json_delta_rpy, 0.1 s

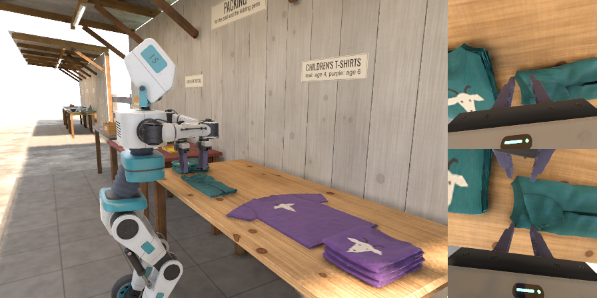R 307 133 66, 7 1 -100, 7 -100 0, 43. L 438 164 61, -7 0 -100, 7 -100 0, 42. Base. Camera -250 -1566 506, 43 89 -18, 90 -43 0

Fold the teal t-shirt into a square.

{"right": {"position": {"x": -0.4, "y": 1.9, "z": -5.0}}, "left": {"position": {"x": -0.2, "y": 0.1, "z": -4.2}}}
